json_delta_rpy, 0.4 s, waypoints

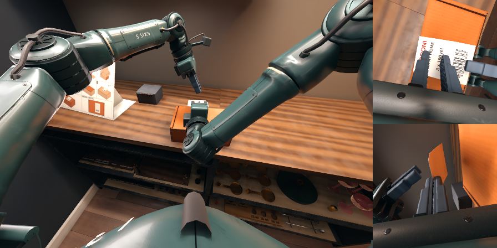R 505 -19 1062, 99 -1 -13, -13 0 -99, 0. L 578 -18 1097, -1 -42 -91, -100 2 0, 18. Base. Head 3 42. Camera 112 2 1328, 74 4 -67, 5 -100 0

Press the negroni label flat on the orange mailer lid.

{"right": {"position": {"x": 1.1, "y": 1.4, "z": -0.6}, "rotation": {"roll": -0.1, "pitch": 0.1, "yaw": -0.1}}, "left": {"position": {"x": 1.2, "y": 1.7, "z": -0.6}, "rotation": {"roll": -0.2, "pitch": 0.0, "yaw": 0.0}}, "base": {"forward": -16.6, "left": -8.1, "turn_left": -2.6}, "head": {"pan": 0.0, "tilt": -0.1}}
